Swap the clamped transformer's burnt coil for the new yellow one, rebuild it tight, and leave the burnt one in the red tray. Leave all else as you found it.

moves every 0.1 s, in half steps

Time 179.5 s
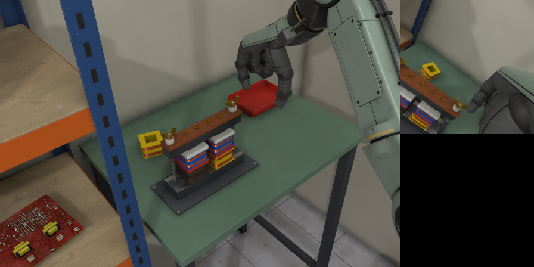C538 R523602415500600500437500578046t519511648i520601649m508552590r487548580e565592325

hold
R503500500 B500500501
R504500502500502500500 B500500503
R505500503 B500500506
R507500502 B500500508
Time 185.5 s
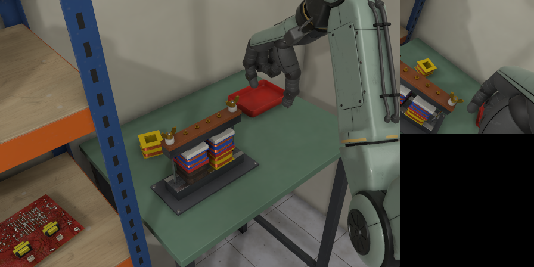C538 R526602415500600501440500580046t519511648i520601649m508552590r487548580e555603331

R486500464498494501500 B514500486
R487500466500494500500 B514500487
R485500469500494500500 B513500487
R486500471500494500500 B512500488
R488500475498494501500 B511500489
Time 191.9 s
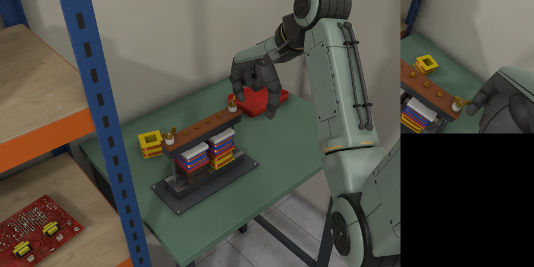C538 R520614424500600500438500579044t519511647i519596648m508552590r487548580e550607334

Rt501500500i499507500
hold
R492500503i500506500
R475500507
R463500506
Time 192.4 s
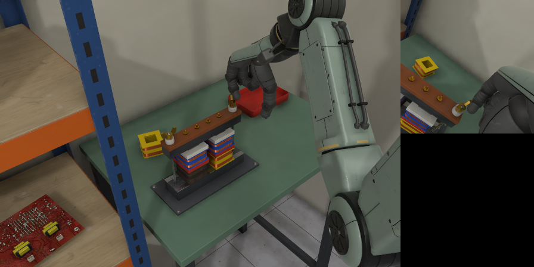C538 R517614425500600500438500579046t519511647i519601648m508552590r487548580e550606334

R460502492i500504500
R470502474i501503500
R484500461
R502498460i502499500
R521500466i501496500
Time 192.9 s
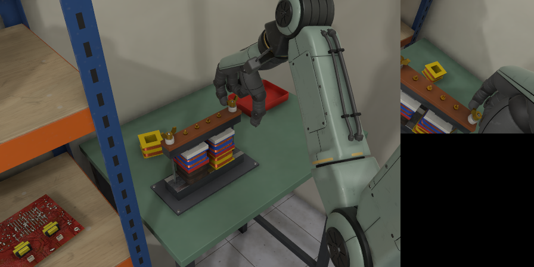C538 R513614418500600500438500579049t520512647i519607648m508552590r487548580e548608330

R535500480i501494500
R539500499t499500500i501493500
R536500517t498500500i500493500
R523500532i499494500
R510500539
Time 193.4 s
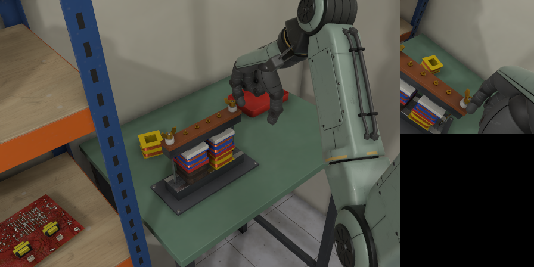C538 R520614420500600500438500578044t518512647i521597648m508552590r487548580e551608330

R490500539
R474500530i498503501
R461500514i498505501
R459500494t501500500i499507501
R467500475t502500500i501506500
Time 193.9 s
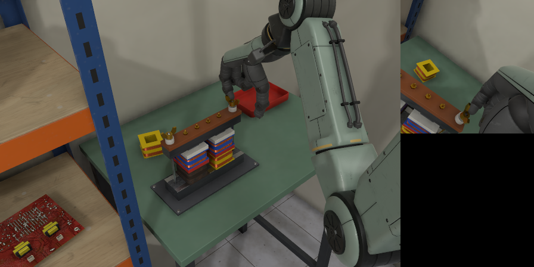C538 R513614424500600500439500579046t518512647i518600649m508552590r487548580e548606335

R479500463i501504500
R496500457
R516500461i502498500
R532500477i502495500
R539500495i502493500
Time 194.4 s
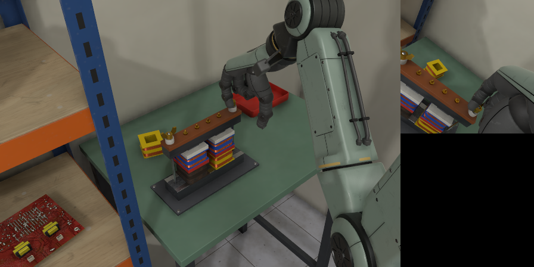C538 R515614416500600500438500579049t520512647i520606649m508552590r487548580e550608328

R538500514t499500500i500493499
R527500529t498500500i499494499
R511500540i498496499
R494500541i498499500
R474500530i498502500
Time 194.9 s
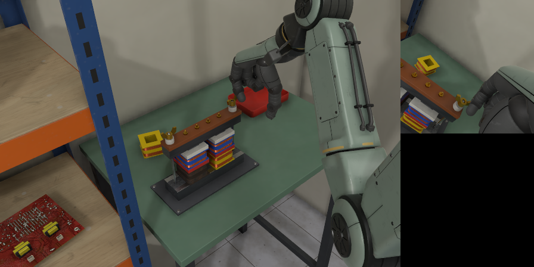C538 R519614424500600500438500578043t518512647i520594648m508552590r487548580e551607333

R463500515t501500500i499505501
R460500496t502500500i499507501
R464500478i500507501
R476502464i501505500
R494500458
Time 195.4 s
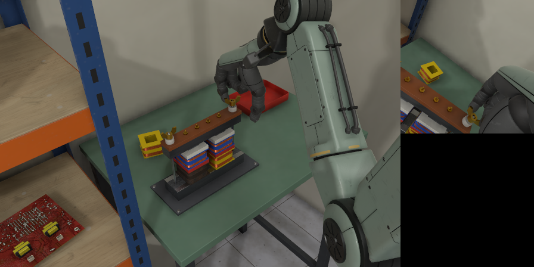C538 R512614421500600500439500579048t519512647i518605648m508552590r487548580e548607332

R515500461i502499500
R530500471i502496500
R539500490i501493501
R538500512t499500500i500492500
R529500530t498500500i500493500
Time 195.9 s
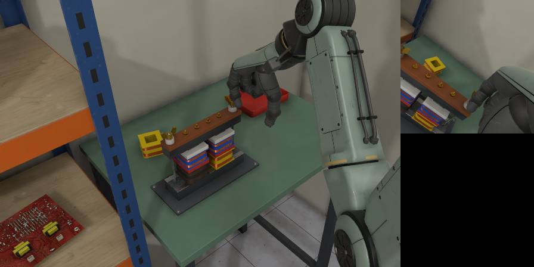C538 R520614418500600500438500578045t519512647i521600649m508552590r487548580e551608328

R512500538i499496500
R494500539
R478500532i498502500
R464500517t501500500i499505500
R462498501
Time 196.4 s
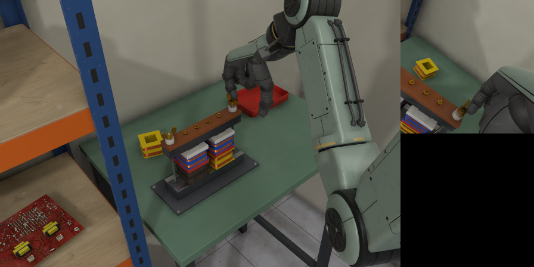C538 R515614425500600500438500579045t518512647i519599649m508552590r487548580e549606335

R471498487t501500500i500502500
R483500480t501500500i500501500
R491500481
R495500485
R498500488
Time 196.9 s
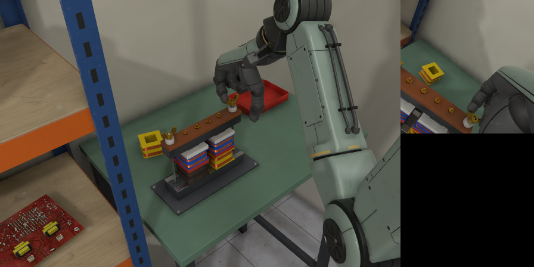C538 R512614421500600500438500579046t519512647i519600649m508552590r487548580e548607332

R501500492
R502500496
hold
hold
R496500514500494500500t500502497i500497495
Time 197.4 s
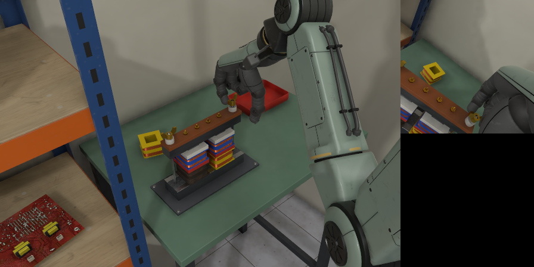C538 R512614420500600500438500579046t519512647i519600649m508552590r487548580e548607332

R493498527500486500500t501505491i501494489
R493498532500482500500t502508485i502492485
R493498532500482500500t502510484i502492487
R493496532500484500500t502510490i502491493
R494498530500484500500t501510496i502491498
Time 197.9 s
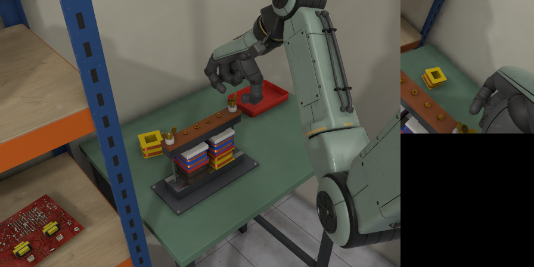C538 R510613429501600500426501567025t522526629i522586631m508552590r487548580e547604341

R497500518t501509499i501494500
R499504506t500506500i500495500
R500506500502500501500i500497500
Rt500499500
R499504497t500500499
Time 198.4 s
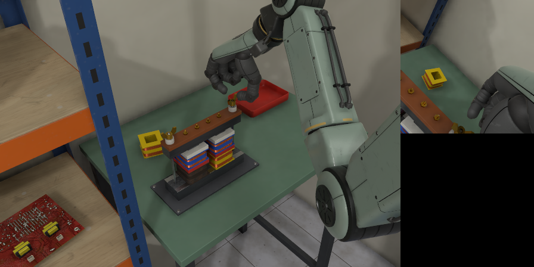C538 R509614431500600500424500565015t522532629i523580631m508552590r487548580e547603343

R500506500t500499499i500498499m500500499r500500499
R500512500t500502499i501496498m500500497r500500497
R500518500t500502501i500498500m500501500r500500499
R500518500t500504501i500496501m500500501r500500501
R500512500t500504500i500496501
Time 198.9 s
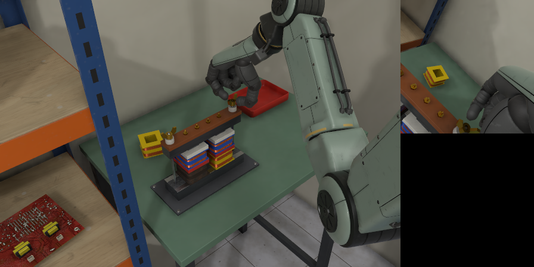C538 R509618431500600500424500565010t522535629i523576631m508553589r487548579e548603341

R500508500i501495500
Rt500503500i501495500
R500502500i501495500
R500502500t500502500i501495500
Rt500503500i500497500
Rt500500499i500499499
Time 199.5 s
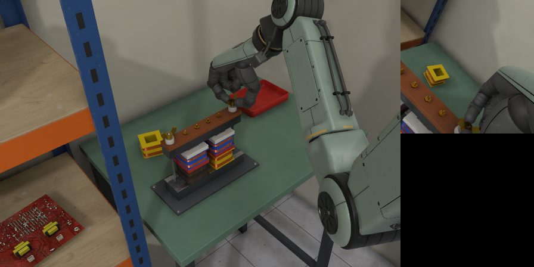C538 R509619431500600500424500565002t522539629i525569631m508552590r487548580e548604341

Rt500502499i500497498m500500499r500500499
Rt501504498i501495497m500500496r500500496
R500498500t501505498i501494497
R501484498t501506498i501493498m500500496r500500496
R502470501i501494498m500500496r500500497
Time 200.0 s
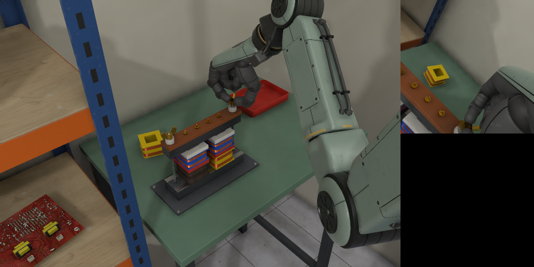C538 R509618431500600500424500565001t522540628i525568630m508552585r487548576e548603341

R512466507500506500500m500500496r500500497
R523474516499514502500m500500496r500501497
R526490520500516500500m500500496r500501497
R526508520500516500500m500500496r500501497
R529528523500520500500
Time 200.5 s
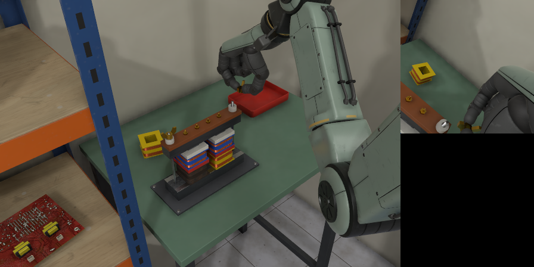C538 R515613435500600500432500573001t522540628i525567631m508553579r486550571e549602344

R533546525500522500500m500501497r500501497
R526566520500516500500
R520584515501512498500
R515596511501510498500r500501499
R513600510503508499500
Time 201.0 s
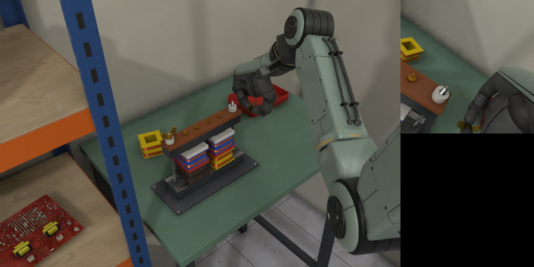C538 R521633440500600499444501583001t522540628i525567631m508554576r486551568e551605338

R511598509502508501500
R512592507502508501500
R510576507503506499500
R507558505503504499500
R501542503
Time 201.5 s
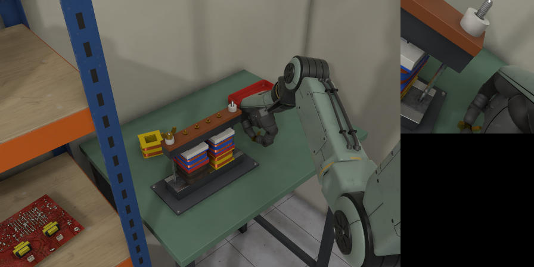C538 R524655442500600500449500586001t522540628i525567631m508554576r486551567e551607334

R500532500t501504499i501496498
R500518500t500501499i500499499
Rt500499500i500501500
R501502498
Rt500499500i500501500
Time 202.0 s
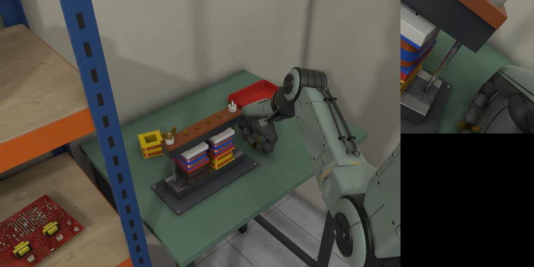C538 R525660442500600500449500586003t522539629i525569631m508554576r486551567e551607333

Ri500501500
Rt500497500i499503500
Rt501494500i499509499m500499504r500499503
Rt500493501i498510499m500499508r500497507
Rt500496500i499507500m500498509r500497508
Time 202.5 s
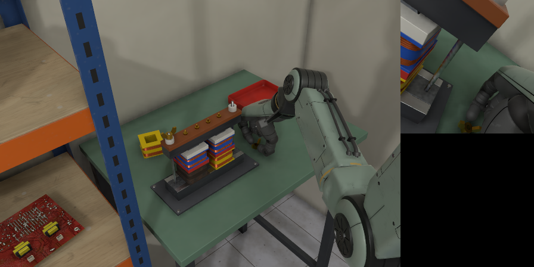C538 R525660442500600500449500586013t522533629i524577630m508552580r487550571e551607333

Rt499500500i500502500m500500507r500499507
R500490500t500498499i500503500m500500505r500500505
R500472500t500494500i499506500m500501504r500500504
R496460498t500490502i498509500
R494456493t498489506i498510504
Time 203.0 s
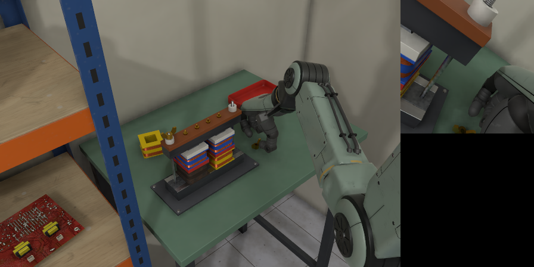C538 R524655442500600500449500586023t522527629i522585630m508552589r487548579e551607333

R491444490t496490511i497511510
R489428485t497490514i498509514
R486416481500498500500t499493512i499504512
R483408478i500501507
R482404477497498501500i500503503
